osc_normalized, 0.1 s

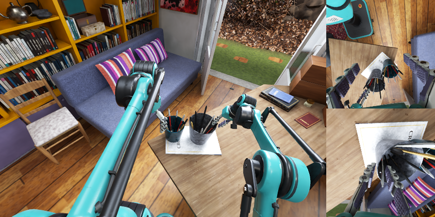R 719 136 961, 5 33 -94, -34 89 30, 30. L 344 343 1187, 0 0 -100, 0 100 0, 116. Camera 51 61 1701, 56 41 -72, 59 -81 0

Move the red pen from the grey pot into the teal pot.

[-0.003, -0.003, 0.001, 0.000, 0.000, 0.000, 1.00, 0.000, 0.000, 0.000, 0.000, 0.000, 0.000, -1.00]
